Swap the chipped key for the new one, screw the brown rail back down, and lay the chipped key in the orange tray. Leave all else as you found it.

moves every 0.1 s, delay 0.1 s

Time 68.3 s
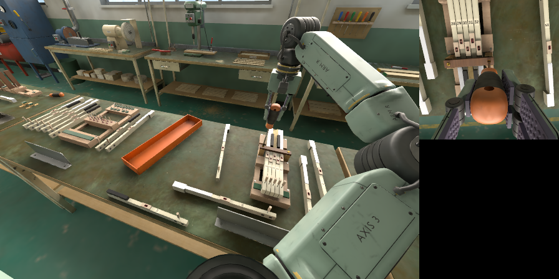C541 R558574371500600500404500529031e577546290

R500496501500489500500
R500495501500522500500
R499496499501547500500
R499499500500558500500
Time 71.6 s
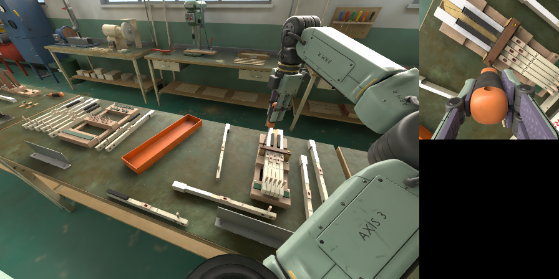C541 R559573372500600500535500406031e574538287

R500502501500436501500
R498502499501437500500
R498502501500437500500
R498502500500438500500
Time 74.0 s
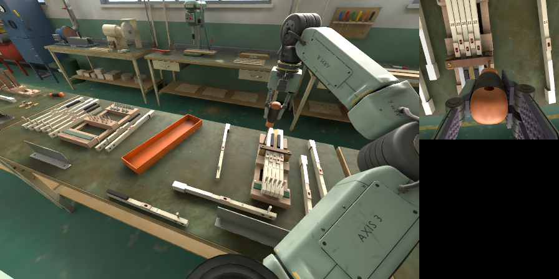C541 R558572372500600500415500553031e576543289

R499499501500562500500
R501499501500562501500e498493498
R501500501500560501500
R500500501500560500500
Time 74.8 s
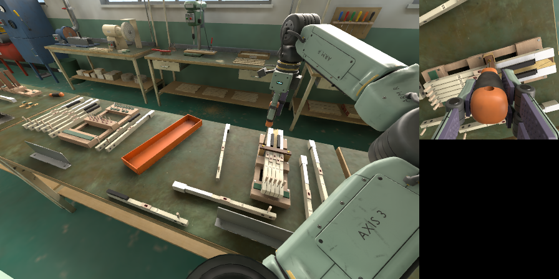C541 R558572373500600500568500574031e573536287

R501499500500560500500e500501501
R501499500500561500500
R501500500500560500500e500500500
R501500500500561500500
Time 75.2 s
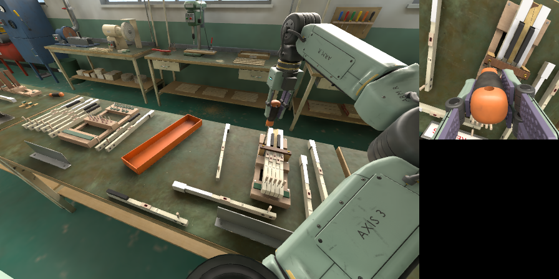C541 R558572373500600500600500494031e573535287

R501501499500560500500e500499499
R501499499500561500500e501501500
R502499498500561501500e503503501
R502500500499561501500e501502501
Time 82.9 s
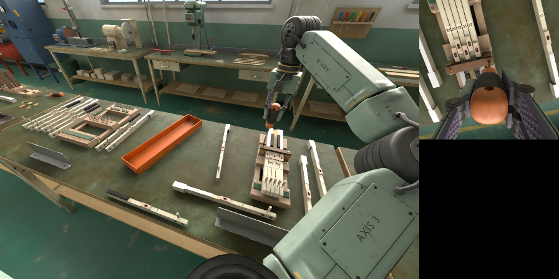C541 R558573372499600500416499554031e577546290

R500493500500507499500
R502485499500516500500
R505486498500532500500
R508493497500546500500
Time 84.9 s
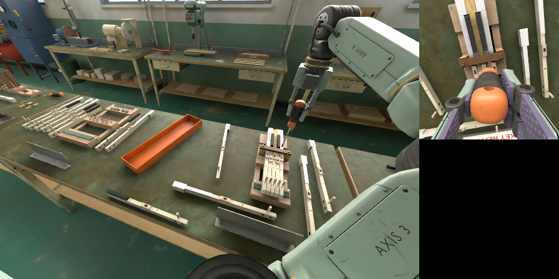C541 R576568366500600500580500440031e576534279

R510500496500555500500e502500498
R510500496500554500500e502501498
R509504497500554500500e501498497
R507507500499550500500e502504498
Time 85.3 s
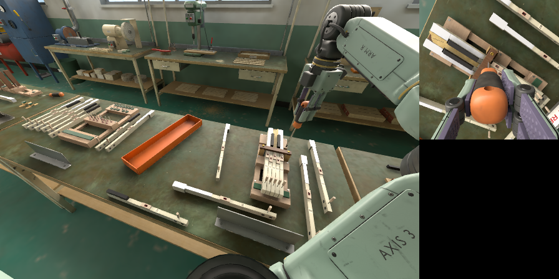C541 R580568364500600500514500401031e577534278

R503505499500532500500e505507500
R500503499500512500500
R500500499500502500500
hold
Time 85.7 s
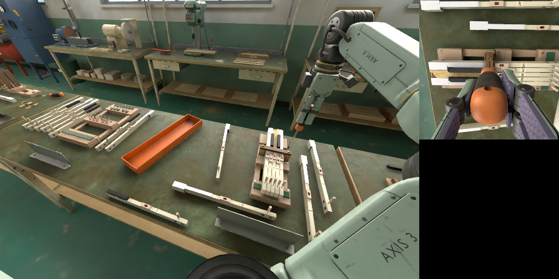C541 R582571364500600500467500406031e578536277

R500500501
R500501500500501500500
R503503499500505500500
R506506497500509500500
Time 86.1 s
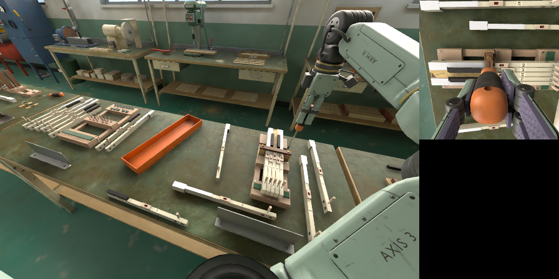C541 R582571364500600500466500406031e578536277

R505507498500507500500
R502506499
R501505500500501500500
R501505500
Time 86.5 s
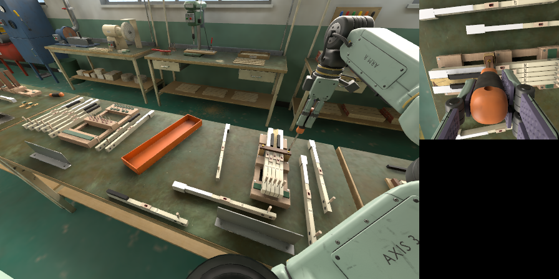C541 R583573363500600500458500409031e579536276

R500503500
hold
hold
R500502501500475500500
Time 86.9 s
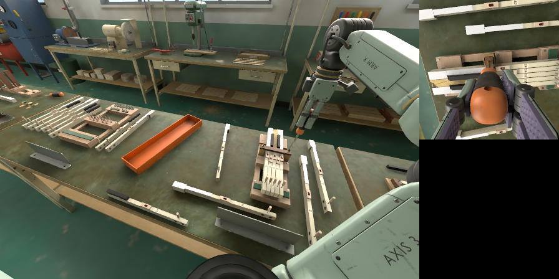C541 R584574363500600500458500409031e579537276

R500502502500450500500
R500502503500439500500
R499502502500437500500
R499502501501436500500
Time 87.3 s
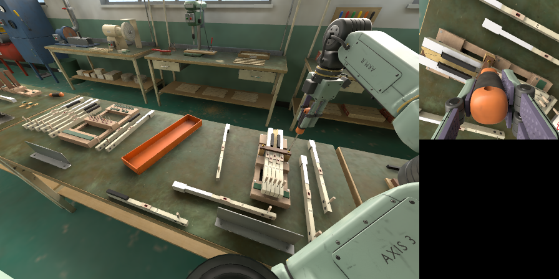C541 R583574364500600500522500402031e580539278

R500502501501436501500
R500502502500437501500
R498502502500438500500
R498502502500437500500
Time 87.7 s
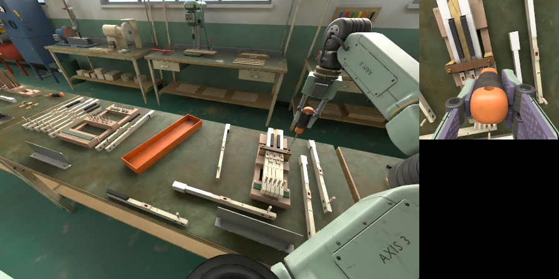C541 R583574364500600500590500456031e581543279

R498502500501436500500
R499502499501438501500
R497502500500438500500e500499498
R498502500500438500500
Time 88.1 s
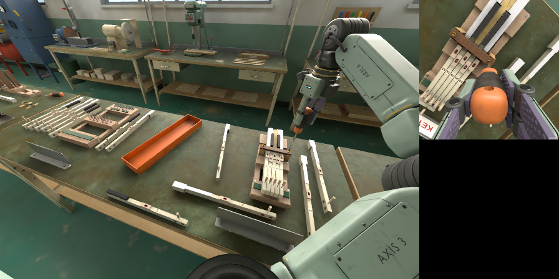C541 R582574364500600500590500543031e582547280

R498502499500438500500
R500502499500438501500e501500497
R501502498500436501500
R500502498500438500500
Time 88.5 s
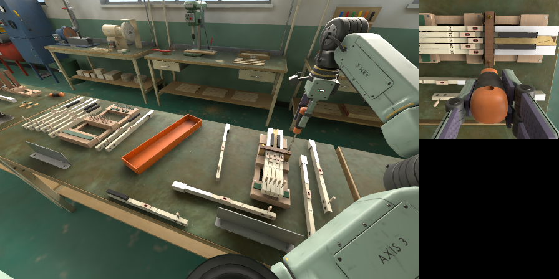C541 R582574364500600500523500597031e582546280

R500502499500438500500e502503498
R501502499500438500500e500496496
R501502499500438500500
R502502498501437500500
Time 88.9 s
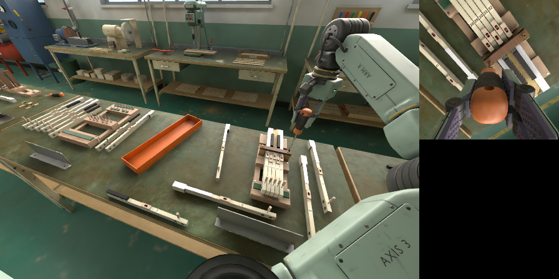C541 R582574363500600500439500579031e582546279

R502502500500441500500
R502499500500463501500
R500496501500490500500
R499496500501521500500
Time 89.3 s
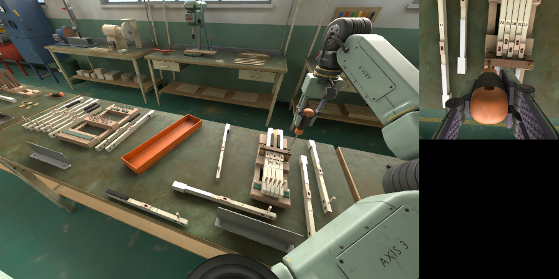C541 R582574362500600500403500524031e583548280

R499497501500546500500
R498499501500558500500
R498499501500560500500
R499499501500560500500
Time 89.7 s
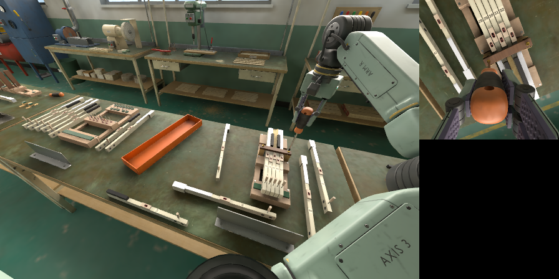C541 R582573363500600500438500578031e582545279

R500499502500560501500
R499500503500561500500
R500500502500561500500
R501500502500562500500
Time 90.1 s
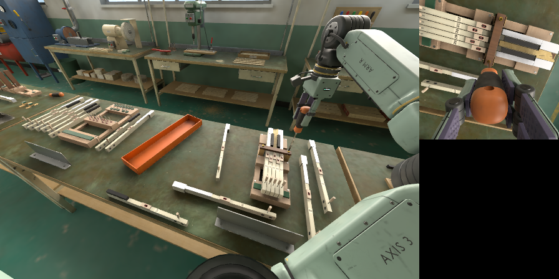C541 R581573364500600500520500598031e581542279

R501500502500561500500
R502500501500562500500
R502499501500561500500
R502499501500561500500
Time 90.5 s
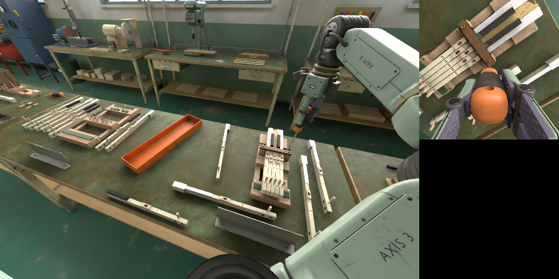C541 R582573364500600500588500547031e579538278

R501500500500561500500
R502500499500561500500e500500498
R502499499500561500500
R501500499500562500500e502503500
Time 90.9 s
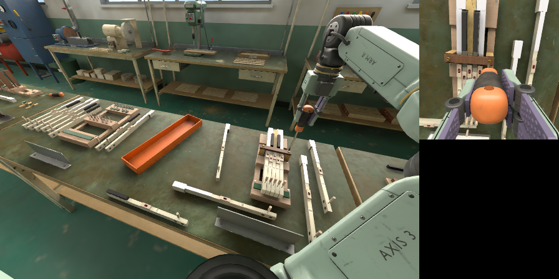C541 R583572364500600500592500462031e578535277

R501499498500561500500e502501499
R501500498500561500500
R501500498500560500500e499496498
R500500498500560500500e503504500
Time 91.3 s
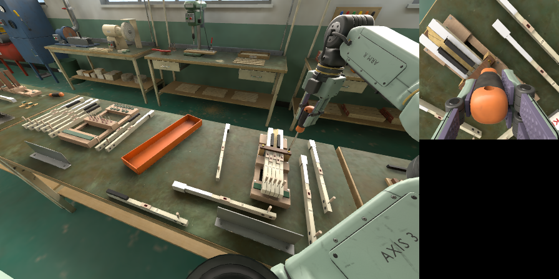C541 R583573364500600500530500405031e578535277

R500500498500557500500
R502503500499537501500
R500505499500514500500
R499505499
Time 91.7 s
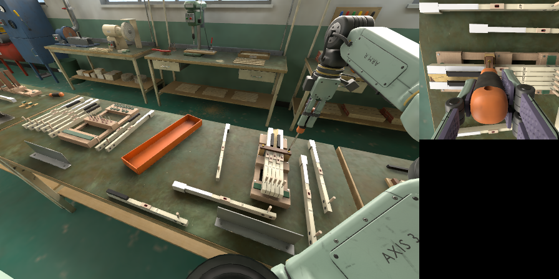C541 R584573363500600500466500406031e578535276

hold
hold
hold
R500502501500475500500
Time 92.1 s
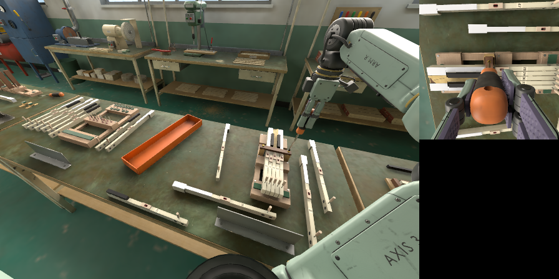C541 R584574363500600501465501406031e578535275

R500502502500451500500
R500502503500440500500
R499502502500438500500
R500502503500437501500
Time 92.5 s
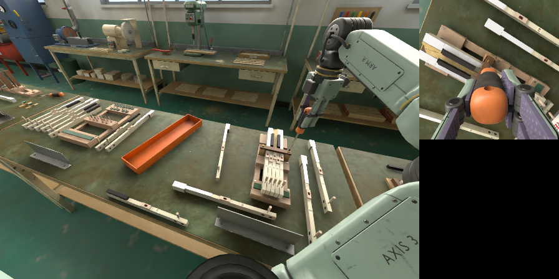C541 R583574364500600500530500404031e579538277

R500502502500438501500
R498502502500439500500
R498502501501437500500
R497502501500438500500
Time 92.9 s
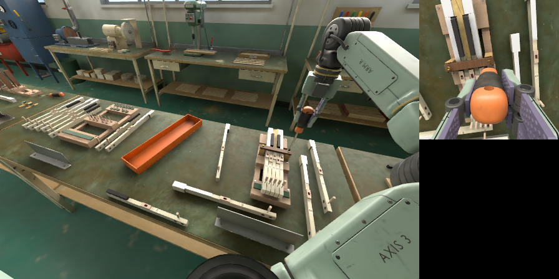C541 R583574364500600500593500462031e581542279

R499502501500439501500
R499502501500439501500
R499502498501438501500
R498502498501438500500e502500496
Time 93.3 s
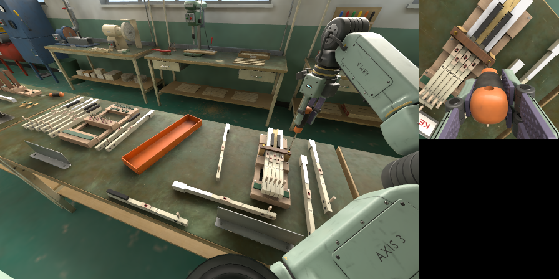C541 R582574365500600500588500547031e581545281

R498502499500438500500
R499502499500439500500
R499502498500438500500e502501498
R500502498500438500500e501497496
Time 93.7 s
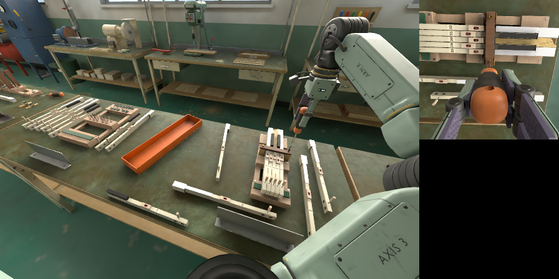C541 R582574364500600500519500598031e582546280

R500502498500439500500
R501502499500440500500
R501502499500439500500e500498498
R503502500500438501500
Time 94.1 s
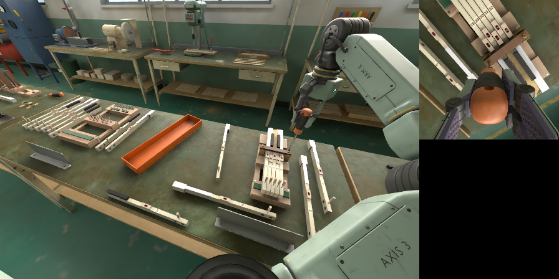C541 R582574363500600500437500578031e583547279

R502501500500442500500
R501499501500463500500
R500496501500489500500
R499495500501522500500
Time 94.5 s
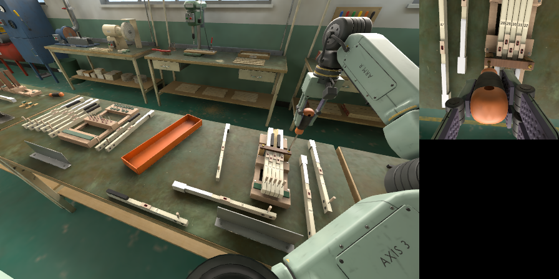C541 R582573363500600500403500523031e583547279

R498497500501547500500
R498499501500559500500
R499500501500561501500e497489498
R498499502500561500500
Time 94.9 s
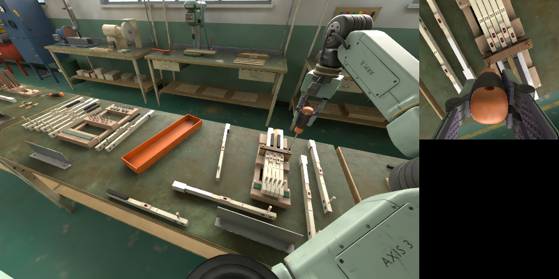C541 R582572363500600500437500578031e582544279

R499499501500561500500
R500499502500561500500
R502500502500561501500e497495501
R501500503500562500500
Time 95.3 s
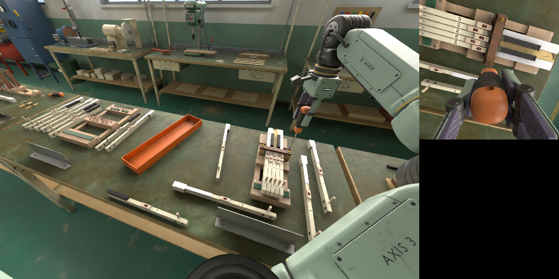C541 R582572364500600500520500598031e580540278

R500500502500560500500
R501499501500560500500
R502499501500562500500
R502500501500562500500e497494499
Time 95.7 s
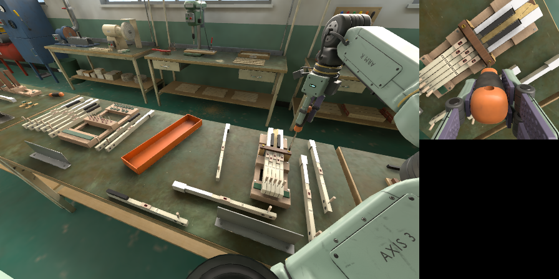C541 R582572364500600500588500548031e579537278

R501500501500561500500e500499500
R502500500500560500500
R502500499500561500500e501501500
R502499498500561500500
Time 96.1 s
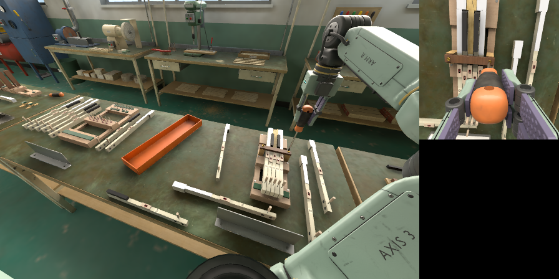C541 R583573365500600500593500463031e578535277

R502500498500561500500e500498498
R501499498500561500500e500498498
R500500498500560500500e502503500
R500500498500562500500
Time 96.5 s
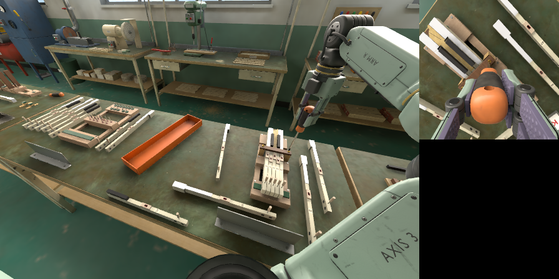C541 R583572364500600500531500405031e578535277

R502501497500558501500e503503499
R502503498500536501500
R500506499500514500500
R498504500e502504501
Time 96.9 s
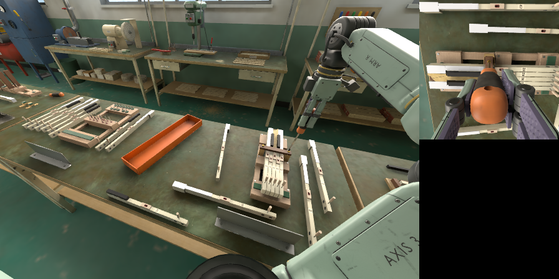C541 R584574363500600501467500406031e579536276

Re502504502
R500502501
hold
R501502500500496501500
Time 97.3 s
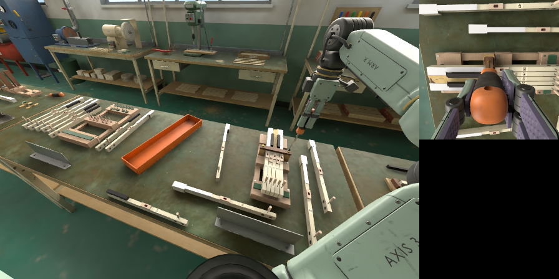C541 R584574363500600500466501406031e579537276

R501502501500475501500
R500502502500453500500
R500502503500440500500
R499502503500438500500
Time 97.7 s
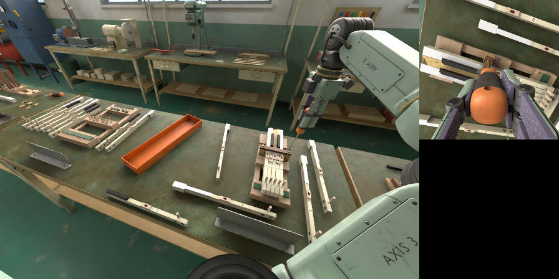C541 R584574363500600500509500400031e580539277

R500502503500438501500
R498502503500439500500
R497502502500437500500
R497502500501437500500
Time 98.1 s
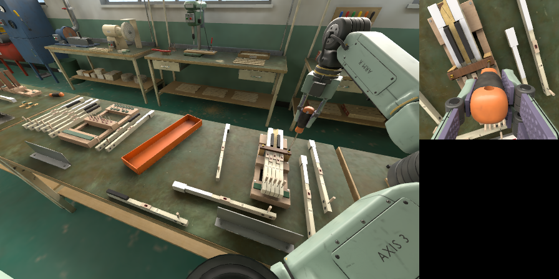C541 R583574365500600500582499443031e581543280

R499502500501437501500
R498502500500437501500
R499502500500437501500e501504501
R497502500500437500500e500499498
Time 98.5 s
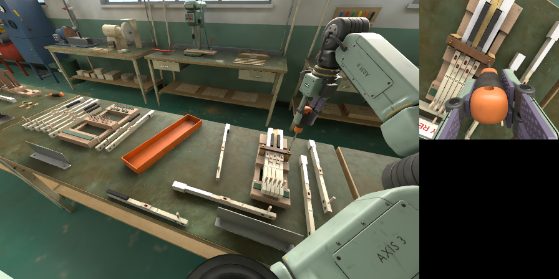C541 R582574364500600500596500528031e582546281

R497502499500439500500
R498502499500438500500
R500502498500438501500e502501497
R500502498500439501500e501497496
